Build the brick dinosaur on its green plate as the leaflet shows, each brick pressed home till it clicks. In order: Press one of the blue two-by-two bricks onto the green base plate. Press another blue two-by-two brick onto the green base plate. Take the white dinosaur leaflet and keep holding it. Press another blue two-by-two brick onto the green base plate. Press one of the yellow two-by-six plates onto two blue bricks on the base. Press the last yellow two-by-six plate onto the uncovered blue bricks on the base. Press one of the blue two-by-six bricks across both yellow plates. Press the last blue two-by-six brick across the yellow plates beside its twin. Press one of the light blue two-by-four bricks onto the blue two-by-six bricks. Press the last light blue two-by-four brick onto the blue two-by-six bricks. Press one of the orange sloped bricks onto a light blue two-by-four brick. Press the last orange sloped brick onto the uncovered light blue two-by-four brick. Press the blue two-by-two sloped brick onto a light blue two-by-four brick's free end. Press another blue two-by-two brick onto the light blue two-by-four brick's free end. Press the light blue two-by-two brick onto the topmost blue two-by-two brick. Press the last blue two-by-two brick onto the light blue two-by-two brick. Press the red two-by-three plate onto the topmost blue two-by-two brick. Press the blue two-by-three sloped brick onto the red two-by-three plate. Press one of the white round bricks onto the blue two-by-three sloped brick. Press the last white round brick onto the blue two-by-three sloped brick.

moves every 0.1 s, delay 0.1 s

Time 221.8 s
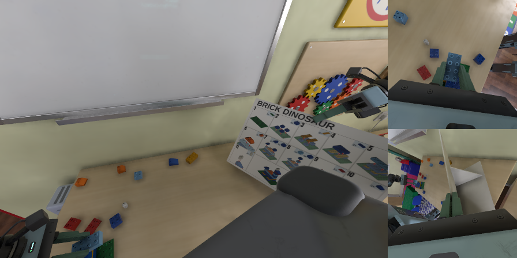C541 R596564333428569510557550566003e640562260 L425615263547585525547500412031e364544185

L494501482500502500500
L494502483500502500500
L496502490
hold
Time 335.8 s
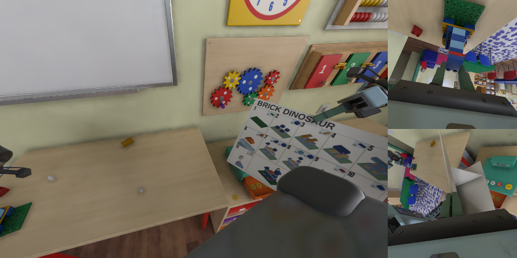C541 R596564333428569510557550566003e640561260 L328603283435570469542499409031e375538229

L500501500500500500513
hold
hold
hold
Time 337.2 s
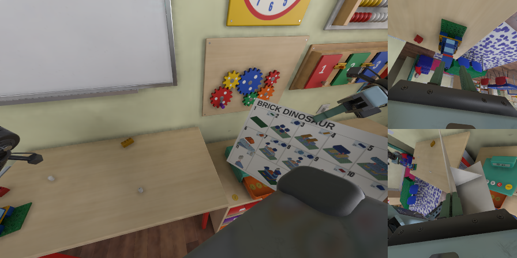C541 R596564333428569510557550566003e640561260 L346597288446579470549500413036e376533230

L551516512505494491500e507505513
L551517512505494491500e507504511
L550518512506495491500
L550519512506495491500
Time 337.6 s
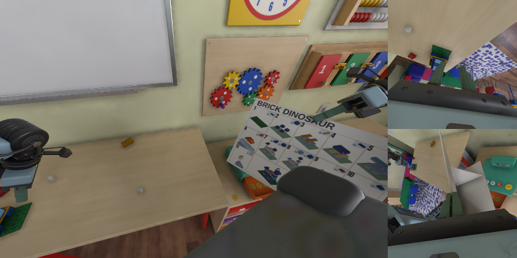C541 R596564333428569510557550566003e640561260 L369603293459587472556500417036e379535234

L550519512506494491500
L550519512506494492500
L549518512506494492500
L550518513506494492500
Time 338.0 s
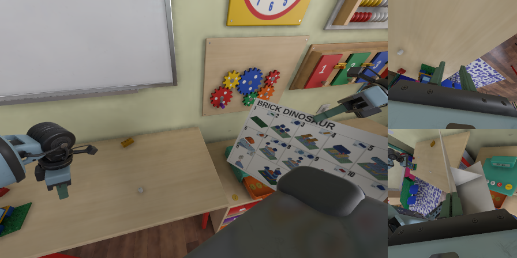C541 R596564333428569510557550566003e640561260 L390611298472593478563500422036e382540239

L550518513507494492500
L550518513507495492500e511510512
L550518512507495492500e512510513
L549518513507494492500
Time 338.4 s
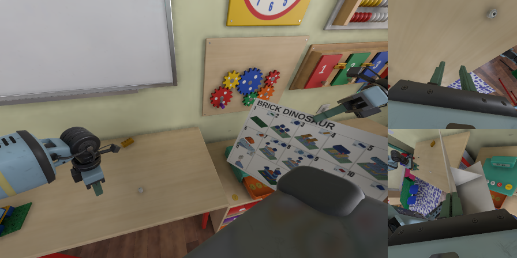C541 R596564333428569510556550566003e640561260 L409618303483597484568500427036e387545245

L549518513508494493500
L547516513508495493500
L540514510506496494500
L531511508505496495500
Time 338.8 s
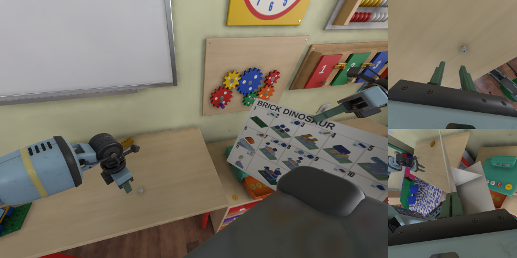C541 R596564333428569510557550566003e640561260 L432627309496600495575500433036e392551250

L521507505
L512504503502499498500
L505502502
hold
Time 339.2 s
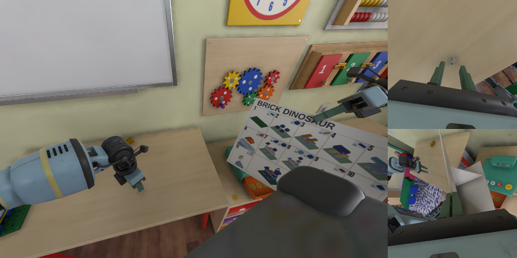C541 R596564333428569510557550566003e640561260 L440629312500600499577500436036e396554253

hold
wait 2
L499510500
L498520500
L499521499
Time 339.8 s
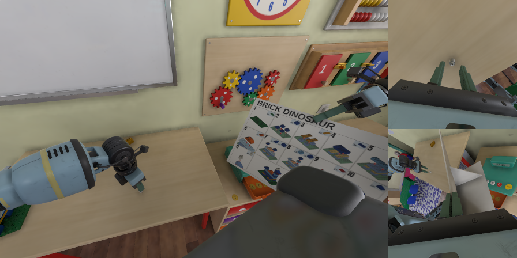C541 R596564333428569510556550566003e640561260 L440631312500600500577500436036e396555253

L500515500
L500508500
hold
hold
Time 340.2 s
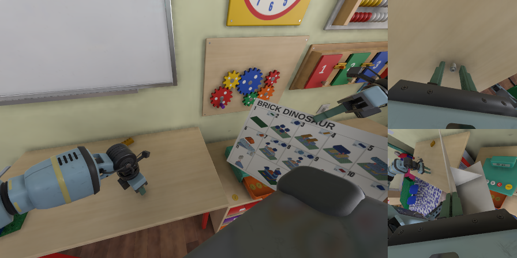C541 R596564333428569510557550566003e640561260 L440638312500600500577500436036e397559253

L500500500500500500465
hold
hold
hold
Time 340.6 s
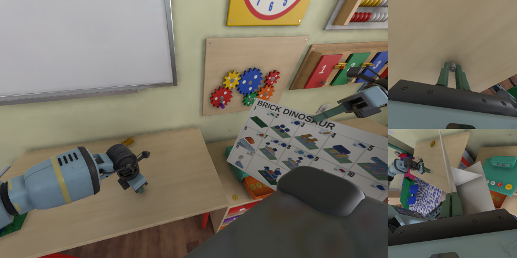C541 R596564333428569510557550566003e640561260 L440638312500600500577500436015e397559253

hold
hold
L502489495500501500500
L505477489500503500500
L509467479500507500500e488477493
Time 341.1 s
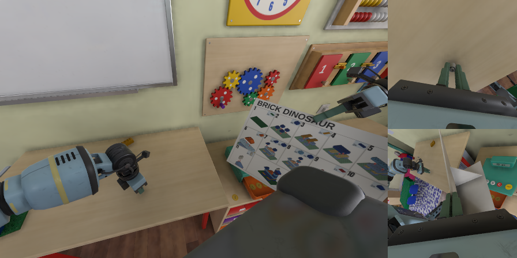C541 R596564333428569510557550566003e640561259 L441635310500600500576500435015e397558253

L512464469500510500500e485474490
L514463465500511500500
L515464464499511500500
L515463464499511500500
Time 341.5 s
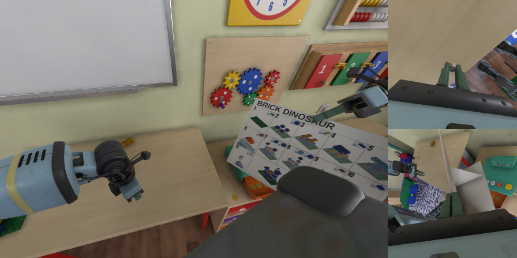C541 R596564333428569510556550566003e640561260 L446620298500600501566501425015e391548249

L515462464499511500500
L515463464499511500500
L514464465500511500500
L513469470500510500500e497480494
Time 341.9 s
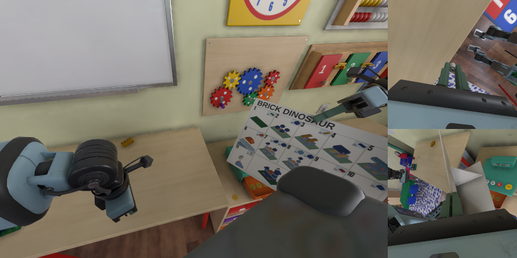C541 R596564333428569510556550566003e640561260 L453604282500600500553501415015e387539245

L510475476499508500500e501482497
L507484484499505500500
L504491491499503499500
hold
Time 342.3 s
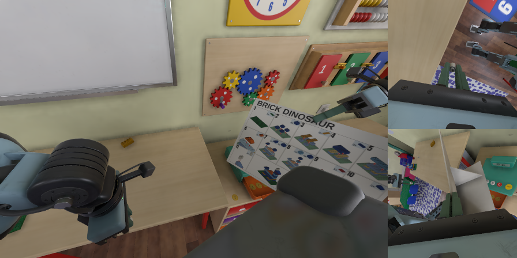C541 R596564333428569510556550566003e640561260 L457594273500600500543500410015e387532243

L500499499500500500500
hold
hold
hold
B501502500
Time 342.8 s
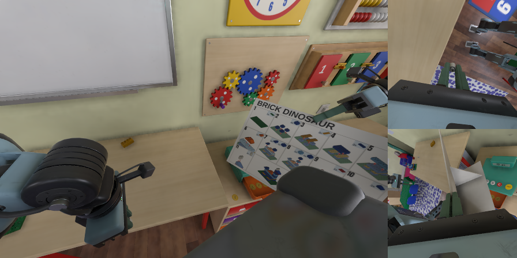C541 R596564333428569510557550566003e640561260 L457594273500600500543500410015e386532243

B503504500
L499500500 B505507500
B507511500
B508514500
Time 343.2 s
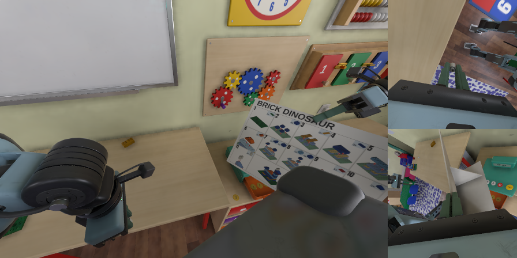C541 R596564333428569510556550566003e640561260 L457594273500600500543500410015e386532243

B510517500
B512519500
B514522500
B515524500
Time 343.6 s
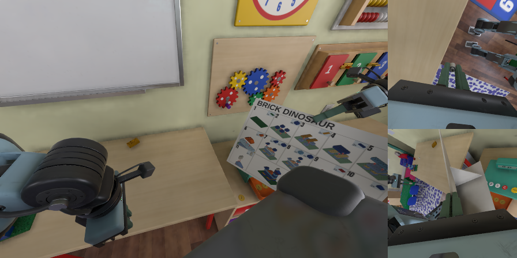C541 R596564333428569510556550566003e640561260 L457594273500600500543500410015e386532243

B517527500
B518529500
B519531500
B520533500
